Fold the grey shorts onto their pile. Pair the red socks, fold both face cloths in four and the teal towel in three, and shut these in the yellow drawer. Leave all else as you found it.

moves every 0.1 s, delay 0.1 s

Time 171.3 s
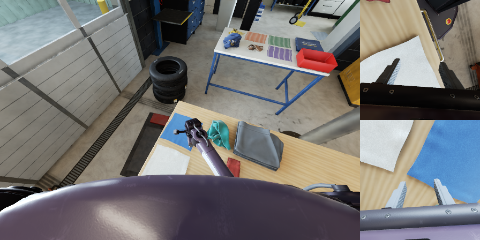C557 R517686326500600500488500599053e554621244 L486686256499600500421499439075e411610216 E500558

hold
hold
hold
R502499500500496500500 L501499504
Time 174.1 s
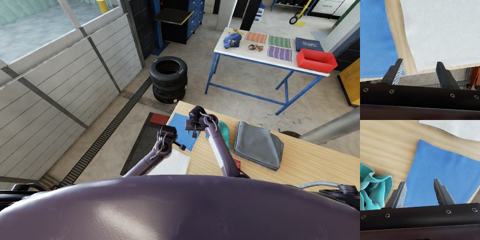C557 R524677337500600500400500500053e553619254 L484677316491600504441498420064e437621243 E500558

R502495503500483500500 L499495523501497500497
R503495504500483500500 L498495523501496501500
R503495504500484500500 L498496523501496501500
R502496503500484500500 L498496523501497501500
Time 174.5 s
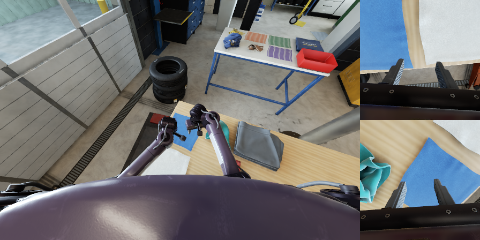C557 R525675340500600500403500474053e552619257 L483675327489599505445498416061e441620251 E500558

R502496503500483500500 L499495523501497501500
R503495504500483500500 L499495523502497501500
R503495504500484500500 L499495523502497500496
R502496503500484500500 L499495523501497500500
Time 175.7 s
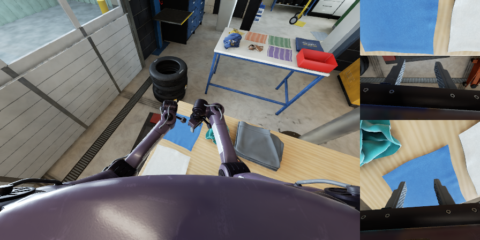C557 R527671344500600500431500427053e550616266 L482672350486599507454500411057e450615267 E500558

Re502495512 L500499499
R500497500500495500500 L500497505500499500500
R501496501500488500500 L498496515501497500497
R502495504500484500500 L499495523501497501500
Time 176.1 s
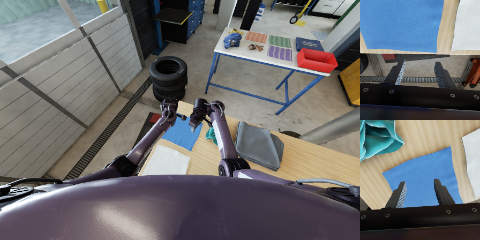C557 R527671344500600500437500422053e550614269 L482671353486599506456499410057e452614270 E500558

R503496504500483500500 L498496524501497501500
R502496503500488500500 L499496520501497501500
R501497500500494500500 L499497514
L500497507
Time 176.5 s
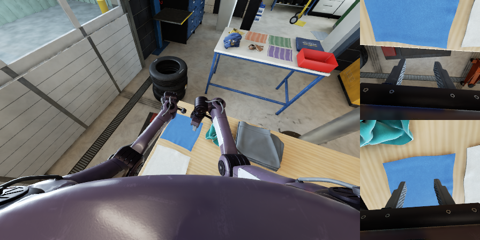C558 R528670346500600500455500411053e550613271 L481670362484598506460499408054e456609277 E500558

hold
hold
hold
hold
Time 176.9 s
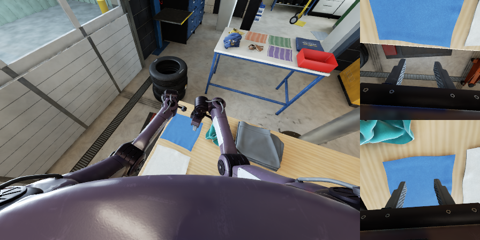C558 R528670346500600500455500411053e550613271 L481669364484598507460500408054e456609278 E500558

hold
L499499499
L498498499
hold
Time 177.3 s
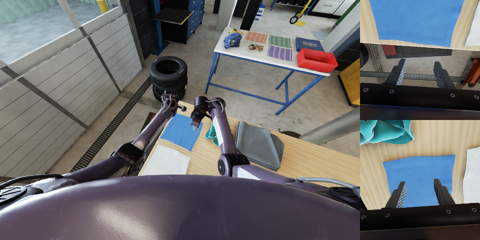C558 R528670346500600500455500411053e550613271 L481669364484598507460500408054e456609278 E500558

hold
R500499499 L499499498
R500502499e503500507 L499503498e501502502
R500509499e503507507 L499510499e501509502
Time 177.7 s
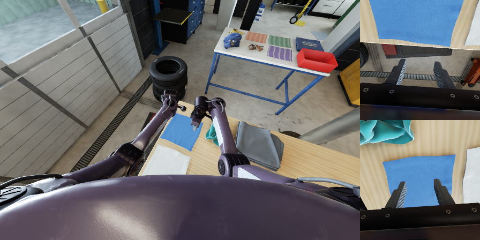C558 R528670346500600500455500411053e550612272 L481669364484598507460500408054e456609278 E500558

R500517499e503515505 L500518499e502516502
R500522499e505519504 L500522499e503519502
R500523499e507520503 L500523499e503519502
R500521498e504519503 L500520499e502519502
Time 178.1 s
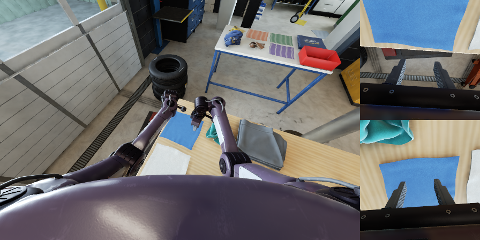C558 R528671346500600500455500411053e552612272 L481671364484598507460500408054e456609277 E500558

R500514498e495519502 L500514498e501519502
R500505499e494510502 L499506498e501510502
R499500498 Le502501502
hold
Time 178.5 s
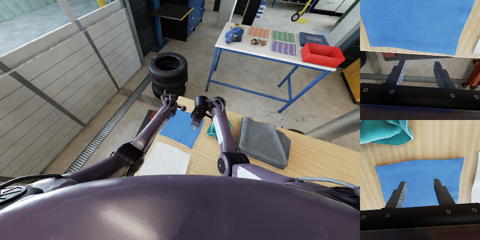C558 R528669346500600500455500411053e550612272 L481669364484598507460500409054e456609277 E500558

L500500499
hold
L500500499
R500504499 L501505500500500498500
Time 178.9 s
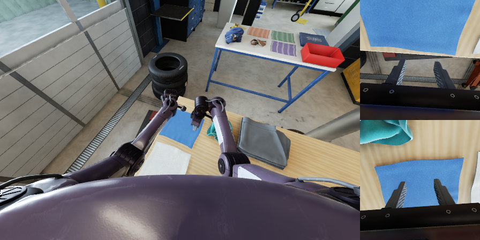C558 R528670346500600500455500411053e550612272 L481669364484598507460500408054e456609278 E500558

R499511499500499500500e518500502 L502512501499500497500
R500520500e522501499 L503521503498500496500
R501527500500499500500e523500501 L505527505498501494500
R501529500500499500500 L506530504497501493500
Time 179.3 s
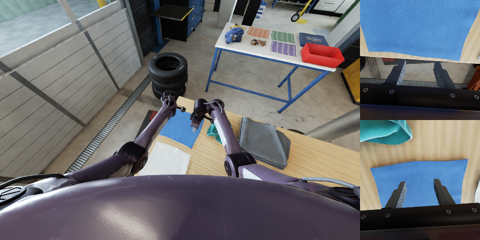C558 R528680346501600499457499410053e558613272 L482680366492600503459500409054e461606280 E500558

R501529501 L506529504497501493500
R501523501501499501500 L505523503498501494500
R501516499 L503517501499501495500
R500508499 L501508500
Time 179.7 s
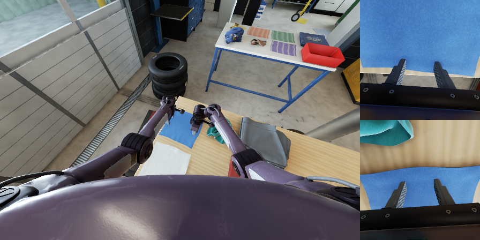C558 R529689347500600499457499410053e564611273 L484690368499600500458500409054e464599286 E500558

hold
hold
hold
hold
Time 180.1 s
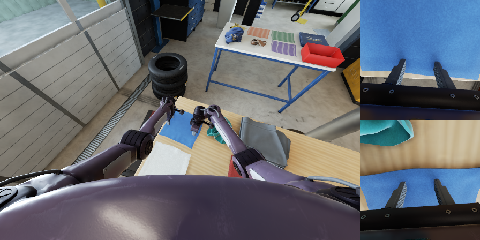C558 R529690347500600500457500410053e564611274 L485690368500600500458500409054e464599287 E500558

hold
R499499498 L499498497
L498498496
L498498496
R499499499
hold
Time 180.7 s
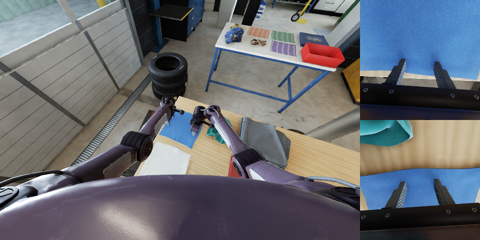C558 R529690347500600500457500410053e564611274 L484690368500600500458500409054e464600286 E500558

hold
L500499498
R499501499 L500500498
R499503499 L499501498
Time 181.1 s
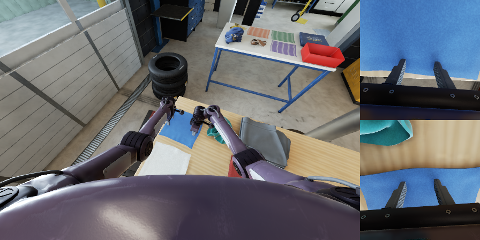C558 R529690347500600500457500409053e564611274 L485691368500600500458500409054e464599287 E500558

R500504499 L499502498
R500503499 L499503498
R500503498 L499502498
R500503499500500500495 L499502497500500500494
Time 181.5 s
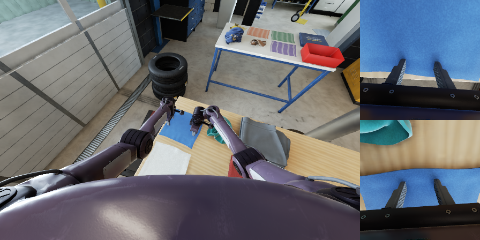C557 R529692348500600500457500410053e564611275 L485691369500600500458500409054e464598289 E500558

R500502499
hold
hold
R500503498
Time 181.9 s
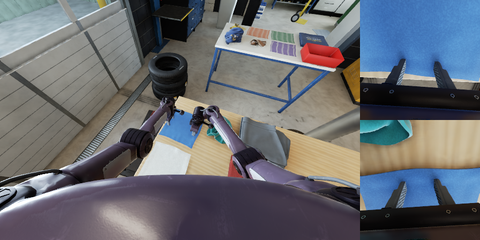C557 R529691348500600500457500410048e564611275 L485691369500600501458500409049e464598289 E500558

hold
R500503498499500500494 L499502497500500500494
hold
hold
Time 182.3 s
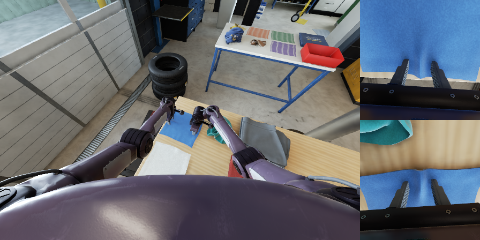C557 R529691348500600500457500410043e564611276 L485691369500600501458501409043e464598289 E500558

hold
R500503498500500500494 L499502497500500500494
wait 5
R500504497
hold
hold
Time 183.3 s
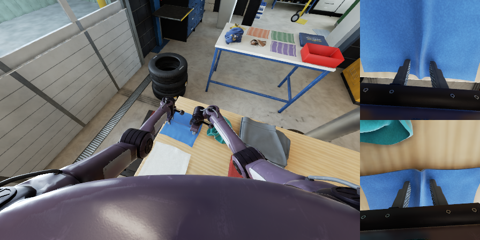C557 R529692348500600500457500410037e564611275 L485691369500600501458501409037e464598289 E500558

hold
hold
L499503497
hold
L499502497
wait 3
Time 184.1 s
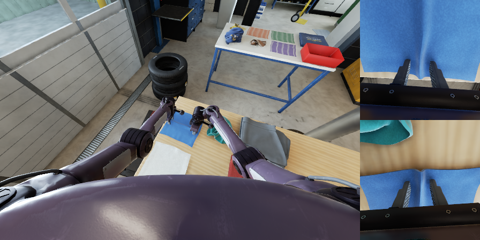C557 R529691348500600500457500410037e564611275 L485691369500600501458501409037e464598289 E500558

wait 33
R500503497499500499494 L499503497499500500494
hold
R500504498500500500500 L499502497
hold
